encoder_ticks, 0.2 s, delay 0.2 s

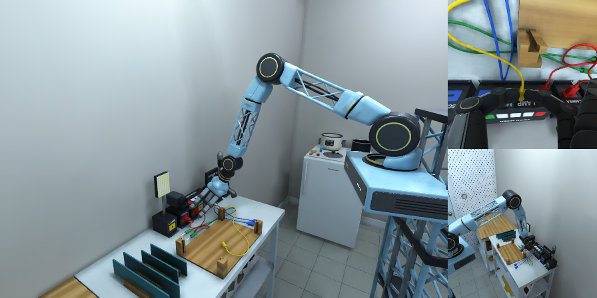R joints 22 61 8 105 -2 -11 -92, 779 -159 65, 45 -1 -89, 24 97 11, 6, tips 0 -17 158, 30 124 157, 0 12 161, -30 126 156. Torso joints 756. Camera 382 920 710, 27 -92 -28, -96 -29 1
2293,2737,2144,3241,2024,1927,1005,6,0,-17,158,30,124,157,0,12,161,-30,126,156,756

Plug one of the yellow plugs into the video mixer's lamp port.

2270,2759,2134,3215,2033,1939,1012,0,0,-7,151,30,127,156,0,-5,150,-30,126,156,756
